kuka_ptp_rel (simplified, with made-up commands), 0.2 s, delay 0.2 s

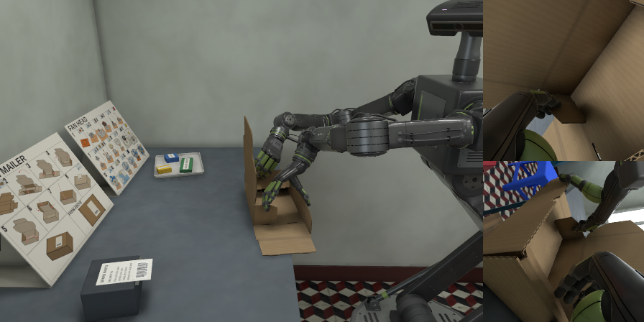R joints 52 36 -49 82 86 -53 -83, 602 -120 74, 59 14 -80, -13 99 8, 26, tips 13 20 124, 21 61 125, 4 61 124, -12 58 122, -27 60 109. L joints 90 12 -108 89 53 -95 83, 524 90 58, -10 43 -90, -98 -19 2, 96, tips 15 18 119, 23 -112 121, 3 -112 122, -13 -113 118, -28 -108 100. Torso joints 383. Base. Camera 609 1115 605, 5 -93 -36, -100 -4 -2

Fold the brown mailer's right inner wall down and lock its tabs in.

R: PTP_REL {A1 -0.74, A2 -2.12, A3 3.77, A4 -6.88, A5 8.48, A6 -5.44, A7 -9.39}
R: GRIP(12.6)
R: SET_thumb({thumb_x 0.7, thumb_y 2.8, thumb_z 0.0})
R: SET_index({index_x -0.6, index_y 5.6, index_z 0.4})
R: SET_middle({middle_x -0.8, middle_y 5.4, middle_z -0.8})
R: SET_ring({ring_x 0.0, ring_y 9.0, ring_z 0.0})
R: SET_little({little_x 0.1, little_y 9.1, little_z 0.0})
L: PTP_REL {A1 -0.01, A2 -0.02, A3 -0.01, A4 -0.06, A5 0.01, A6 0.01, A7 -0.04}
L: SET_index({index_x -1.1, index_y -0.2, index_z 0.9})
L: SET_middle({middle_x 1.1, middle_y -0.7, middle_z -0.4})
